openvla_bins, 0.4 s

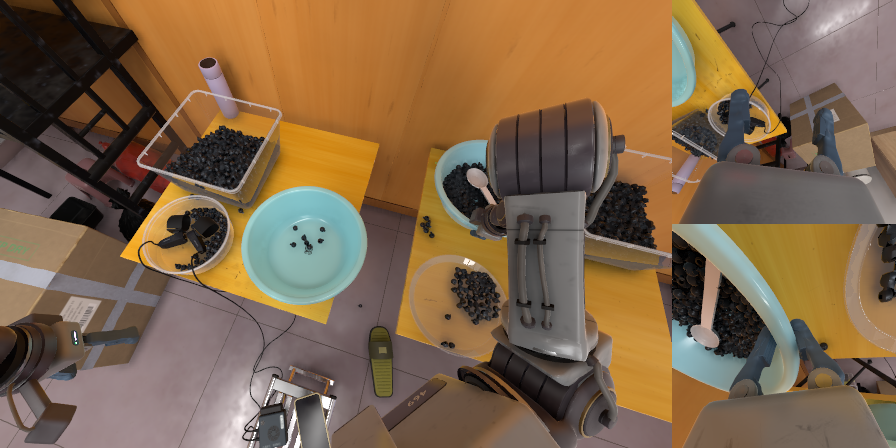R 365 10 638, 12 17 98, -40 91 -11, 14. L -340 184 357, 0 41 91, -85 48 -21, 72. Base. Head -32 66. Camera 665, 0 -41 -91

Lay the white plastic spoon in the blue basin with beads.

131 124 130 128 128 128 0 128 128 128 128 128 128 255 128 128 128 128 128
